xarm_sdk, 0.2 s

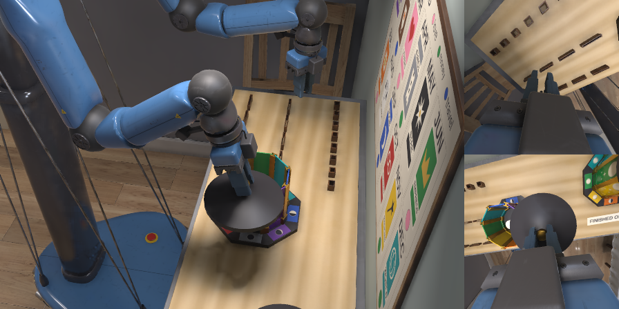R 499 -298 229, 28 0 -96, 0 -100 0, 21. L 581 138 148, 0 0 -100, -71 -71 0, 18. Base. Camera 609 -1004 989, -13 71 -69, 98 18 0
right.set_servo_cartesian([498.7, -298.5, 228.7, 179.9, -16.0, 0.0])
right.set_gripper_position(189)
left.set_servo_cartesian([581.4, 137.8, 147.6, -179.9, 0.0, -45.0])
left.set_gripper_position(162)
base.move(0.0, 0.0, 0.0)

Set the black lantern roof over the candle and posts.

right.set_servo_cartesian([503.8, -234.8, 223.6, 180.2, -16.1, 0.0])
right.set_gripper_position(0)
left.set_servo_cartesian([581.0, 138.7, 147.8, -179.9, -0.1, -45.0])
base.move(-0.1, 0.1, 0.0)
